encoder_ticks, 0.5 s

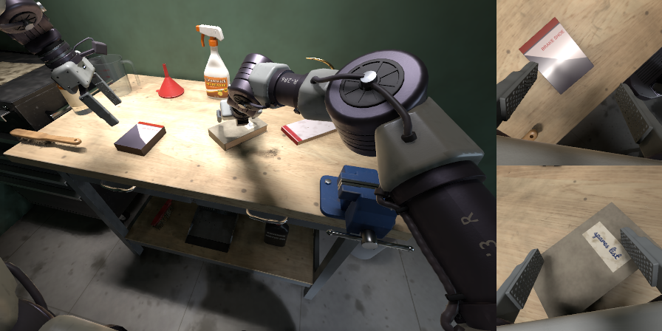R joints 107 -17 -120 52 -40 -3 -35, 723 199 971, 66 31 -68, 42 -91 -1, 104. L joints -35 139 1 67 -33 65 67, 553 497 1055, 18 -29 -94, -84 -54 0, 104. Torso joints 639. Camera 135 22 1358, 69 16 -71, 23 -97 0
3264,1850,682,2642,1590,2010,1652,104,1646,3634,2065,2805,1677,2785,2808,104,639

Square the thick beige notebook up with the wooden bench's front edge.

3262,1858,683,2658,1594,2001,1653,104,1646,3635,2065,2805,1677,2785,2808,104,639
